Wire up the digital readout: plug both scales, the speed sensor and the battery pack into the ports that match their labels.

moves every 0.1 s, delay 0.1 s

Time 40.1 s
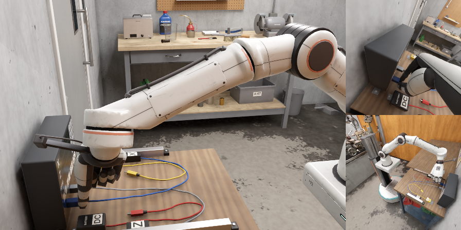C524 R447621406476597496485500599001t522551676i523585678m509561601r486558589l469557581e567532411

R502498501i499511500m500500503r500500503l500500502
Ri499503500m500501502r500500503l500500502
Rt500499500
Rl501499501
Rl501499501
R504495501l501499501
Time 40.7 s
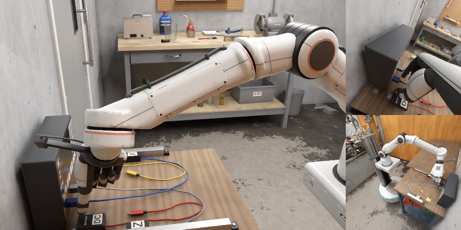C524 R448621406476597496484500599024t521535677i521599678m509562605r486558593l469556584e567531411

R509487502
R514479505500502500500
R519475510500505500500
R519480517500508500500
R516490523500512499500
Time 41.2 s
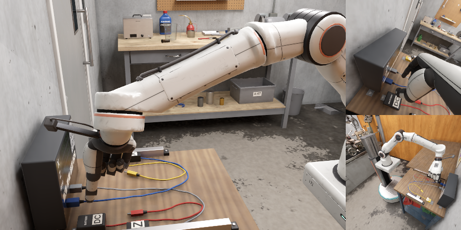C524 R454612409475597497489500599024t521535677i521599678m509562605r486557594l470555584e572525412

R513500526500515498500
R512503525500516498500
R513502526500517499500
R512502526500516499500
R511502525500515499500
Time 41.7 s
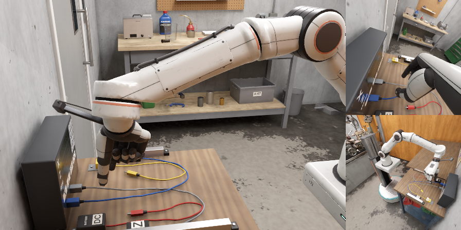C524 R461612423477597503518501598024t521535677i521599678m509562605r486557594l470555584e572524416

R510501522500513499500
R508501517501510499500
R506501512501507499500
R504500507500505499500
hold
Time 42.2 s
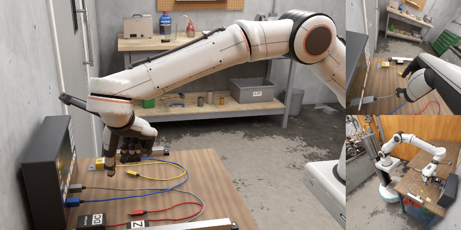C524 R465613432479597508536500593024t521535677i521599678m509562605r486558594l470555584e569526419

hold
hold
Rt500499500i500502501
Rt500489502i499514503
Rt500471502i499531502
Rt500459500i500536499
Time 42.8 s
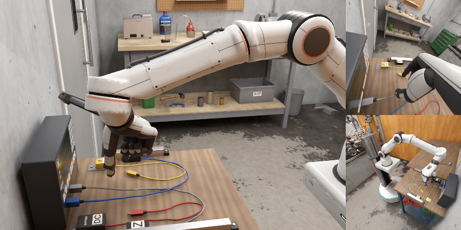C524 R465612432479598508537500593036t521528678i521609680m509562605r486558594l470555584e569526419

Rt500463496i501533495
Rt500478496
hold
hold
hold
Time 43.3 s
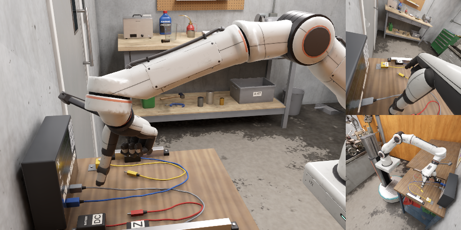C524 R465613432479598508537500593099t521485675i521648676m509562605r486558594l470555584e569526419

hold
R506505506t500508501i500490502
R512511513t500513501i500484502
R519516521t500515501i500484501
R523519525t500513500i500488500
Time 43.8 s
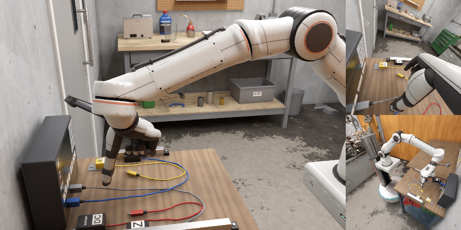C524 R469617437479598508537500593078t521497676i522632678m509562605r486558594l470555584e571523421

R522519524t500513500i500488500
R518516519t500513500i500487500
R514512515t500513500i500488500
R510507510t500511499i500488491
R505503505t500509495i500488484
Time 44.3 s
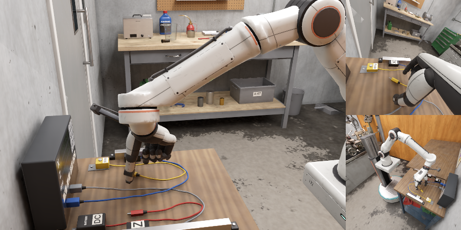C524 R477625447479597508537501593048t521517676i522612676m509562605r486558594l470555584e575518425

Rt500509489i502489481
Rt501509484i502490488
Rt500504491i502490495
Rt501505489i501491499
Rt502509493
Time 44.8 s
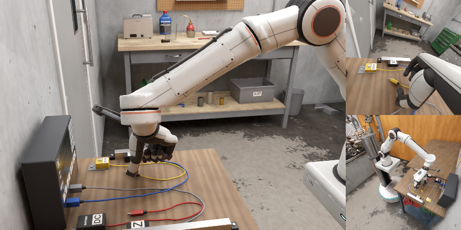C524 R478626447479598508537500593028t522529661i524595657m509562605r486558594l470555584e575518425

Rt502511495i501495500
Rt501509499
hold
hold
hold
Rt500501500
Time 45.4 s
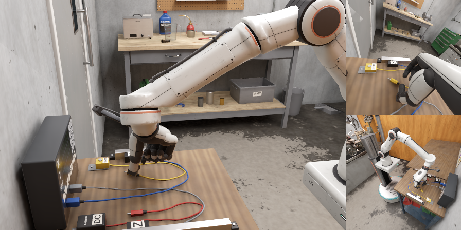C524 R478626447479598508537500593011t524543655i525589657m509562605r486558594l470555584e575518425

hold
Rt500502500
Rt501500499i500498499
Rt500501500i499500500
Rt500501500
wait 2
R497502502
R492505504
R488510506500501500500
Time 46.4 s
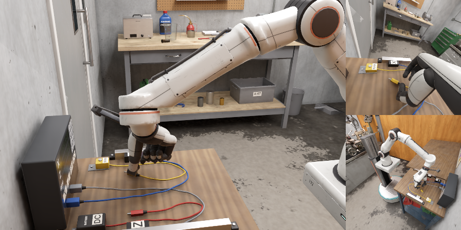C524 R476626448479598508537500593010t524544655i525589657m509562605r486558594l470555584e575518425

R487513506500502500500
R491515504
R497515502
R501512501
R501507500
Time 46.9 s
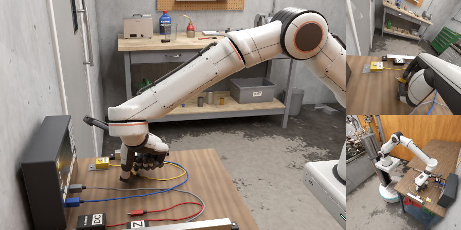C524 R472634450480598509539500592010t524544655i525589657m509562605r486558594l470555584e568525425

R501503500
hold
hold
Rt500503500i500497500
Rt500505500i501494500
hold
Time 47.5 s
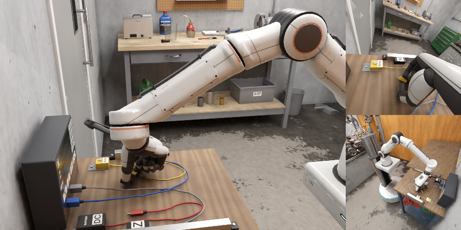C524 R472636450480598508539500592008t524546655i525588657m509562605r486558594l470555584e568526425

Rt500503500i501494500
Rt500502500i500494500
Rt500503500i500494500
Rt500499500i500498499
Rt501506496i502493495m500500498r500500498l500500498
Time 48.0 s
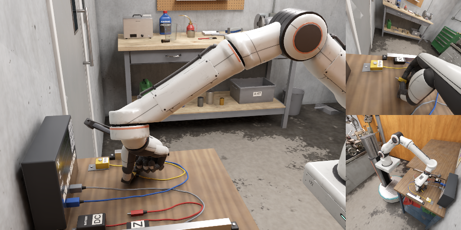C524 R472636450480598508539500592000t524550655i526581658m509562605r486558594l470555584e568526425

Rt502513492i503487491m500499495r500500496l501500496
Rt502518491i503483490r500500496l501501496
Rm500500495r500500496l501501496
Rt502517492i503483491m500500495r500500496l501501496
Rr500501496
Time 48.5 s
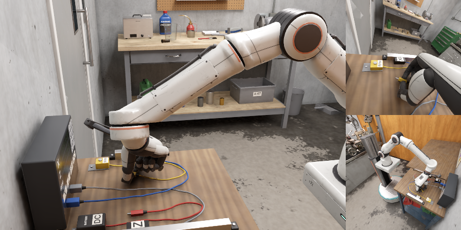C524 R472636450480598508539500592000t524551653i526578656m509561599r486557588l470556579e568526425

Rm500500496r500501496l500501497
Rt505519491m500500496r500501496l500501497
hold
R501497500m500501496r500501496l500501497
R501492500
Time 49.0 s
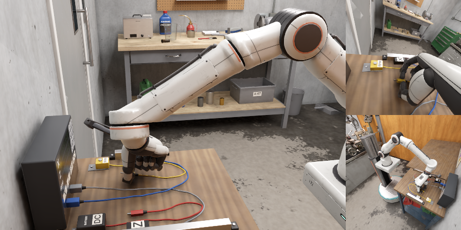C524 R472636450480598508539500592000t522552654i535575655m509561593r486558583l470558574e568526425

R500485500t507519489i494485491m500502498r499502498l500501498
R500478500499499501500
R498479497497495501500
R494486493494490501500t508519490m500501499r500502499
R491495491493487500500
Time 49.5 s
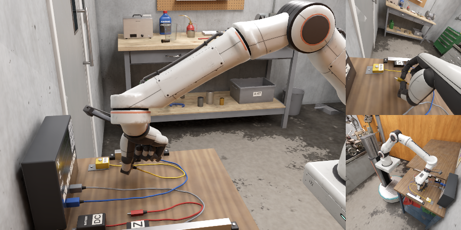C524 R471627448479598504534503594000t524552654i531577657m509563590r486560580l469559572e571522426

R490497491492486501500
R491498491491487501500
R491497491491486501500
R490498491492486502500
R490497490491486502500
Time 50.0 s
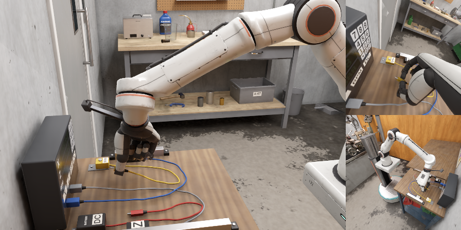C524 R465626442480597484509518598000t526552654i531577657m509564589r486561579l469559572e575518429

R489498491492487501500
R485499493494491501500
R484501495496494501500
R486501497
R492500499
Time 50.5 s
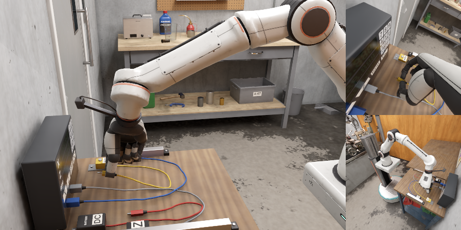C524 R457627436483594470491529595000t526552654i531577657m509564589r486561579l469559572e573519431

R497499500
hold
hold
hold
hold
Rt506519490i499483489
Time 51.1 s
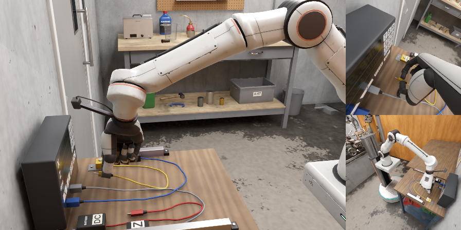C524 R456627436483594470491529595000t526552654i531577657m509564589r486561579l469559572e572520431

hold
Ri501484490
Rt503520489i503486493
hold
hold
